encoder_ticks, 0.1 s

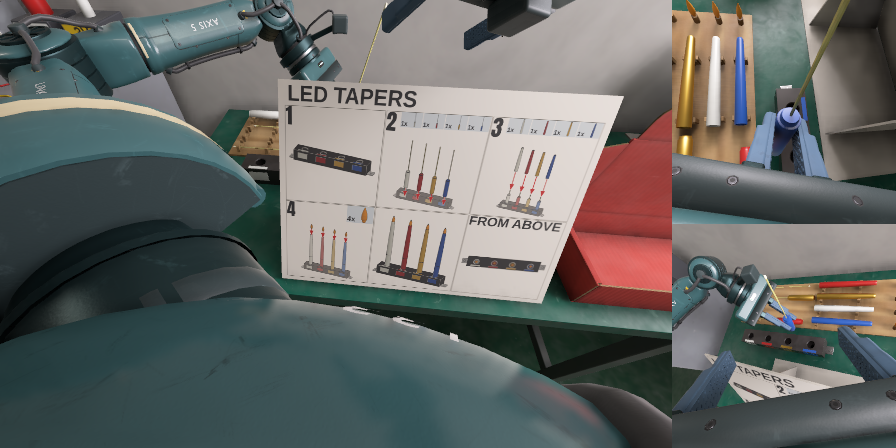R joints 140 -6 -119 80 -12 28 -7, 422 241 321, 17 75 -64, 88 -41 -25, 110. L joints 66 87 -64 96 -56 71 -62, 438 392 130, 27 -58 -77, -91 -42 0, 19. Torso joints 258. Base. Head 46 52. Camera 82 54 429, 43 45 -78, 72 -70 0
3645,1974,697,2960,1915,2368,1965,110,2800,3043,1321,3143,1406,2858,1342,19,258,0,0,2048,2570,2635

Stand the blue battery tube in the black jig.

3645,1974,697,2960,1915,2368,1965,110,2772,3049,1312,3160,1508,2790,1277,0,258,0,0,2048,2570,2635
